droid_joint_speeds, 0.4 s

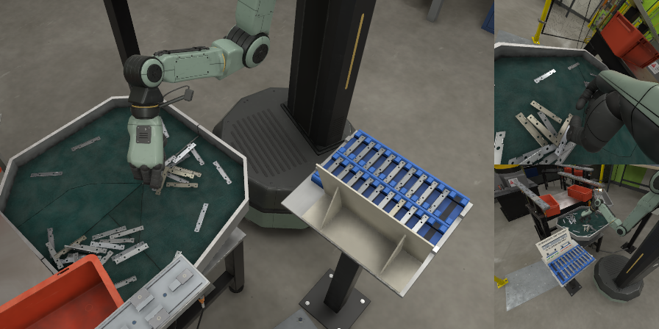R joints -17 8 108 24 -87 -38, 526 242 51, 1 0 -100, 50 87 1, 6, tips 22 38 129, 24 74 130, 8 52 89, -13 48 80. Torso joints 452. Base. Camera 620 923 1010, -26 -52 -81, -89 45 -1

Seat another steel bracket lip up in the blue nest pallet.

[0.00, -0.04, 0.05, 0.00, 0.00, 0.01, 0.96, 0.000, 0.000, 0.000, 0.000, 0.000, 0.000, 0.000, 0.000, 0.000, 0.000, 0.000, 0.000, 0.000, 0.000, 0.000, 0.000]
